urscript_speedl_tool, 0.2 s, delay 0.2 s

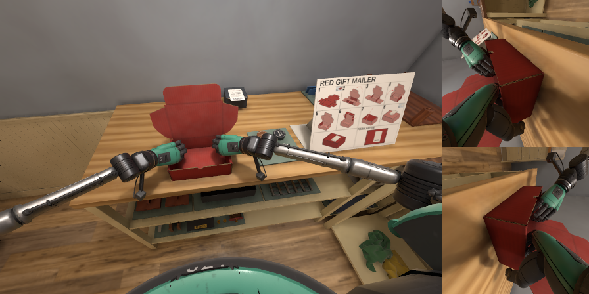R 24 498 451, -7 61 79, -99 7 -14, 36, tips 15 21 124, 21 72 125, 4 72 125, -12 73 121, -27 75 110. L -193 501 415, -19 57 80, -98 -9 -17, 36, tips 14 -21 124, 21 -72 125, 4 -72 126, -12 -73 122, -28 -75 110. Base. Head -9 47. Camera 546, 0 75 66, 100 0 0

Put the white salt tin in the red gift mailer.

speedl(in_tool([-0.071, -0.056, -0.124, 0.00, 0.00, 0.00]), a=5) # right
rq_move(159) # right
set_thumb([0.000, 0.000, 0.000]) # right
set_index([0.000, 0.000, 0.000]) # right
set_middle([0.000, 0.000, 0.000]) # right
set_ring([0.000, 0.000, 0.000]) # right
set_little([0.000, 0.000, 0.000]) # right
speedl(in_tool([-0.084, 0.055, -0.128, 0.00, 0.00, 0.00]), a=5) # left
rq_move(159) # left
set_thumb([0.000, 0.000, 0.000]) # left
set_index([0.000, 0.000, 0.000]) # left
set_middle([0.000, 0.000, 0.000]) # left
set_ring([0.000, 0.000, 0.000]) # left
set_little([0.000, 0.000, 0.000]) # left
set_base([0.000, 0.000, 0.00])
set_head([0.00, 0.00])
